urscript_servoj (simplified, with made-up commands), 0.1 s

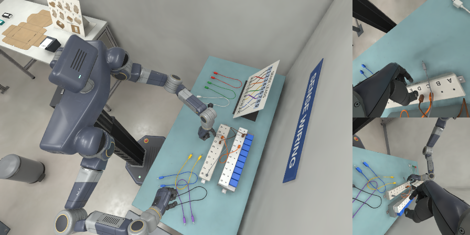R joints 98 81 -79 96 126 -80 -115, 401 -372 307, 56 10 -82, -17 99 0, 14, tips 15 26 124, 15 68 125, 6 43 74, -10 40 66, -22 39 59. L joints 4 56 -59 57 -128 90 36, 561 10 94, 57 -18 -80, 81 -2 58, 15, tips 15 -26 124, 15 -68 125, 6 -44 74, -10 -40 66, -22 -39 59. Torso joints 736. Base. Camera 522 -411 1222, -15 42 -89, 99 11 -12
right: servoj([1.7125, 1.4064, -1.3832, 1.6731, 2.2062, -1.4046, -2.0085])
right: rq_move(217)
right: set_thumb([0.015, 0.026, 0.124])
right: set_index([0.015, 0.068, 0.125])
right: set_middle([0.006, 0.043, 0.074])
right: set_ring([-0.010, 0.040, 0.066])
right: set_little([-0.022, 0.039, 0.059])
left: servoj([0.0693, 0.9763, -1.0364, 1.0024, -2.2273, 1.5622, 0.6244])
left: rq_move(216)
left: set_thumb([0.015, -0.026, 0.124])
left: set_index([0.015, -0.068, 0.125])
left: set_middle([0.006, -0.044, 0.074])
left: set_ring([-0.010, -0.040, 0.066])
left: set_little([-0.022, -0.039, 0.059])
set_torso([0.736])
set_base([0.000, 0.000, 0.0000])

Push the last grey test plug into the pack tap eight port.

right: servoj([1.7130, 1.4043, -1.3854, 1.6734, 2.2041, -1.4036, -2.0103])
right: set_little([-0.021, 0.039, 0.059])
left: servoj([0.0645, 0.9620, -0.9714, 0.9619, -2.2226, 1.5628, 0.7136])
left: rq_move(218)
left: set_middle([0.006, -0.043, 0.073])
left: set_little([-0.021, -0.039, 0.059])
set_torso([0.737])
set_base([0.000, 0.000, 0.0001])
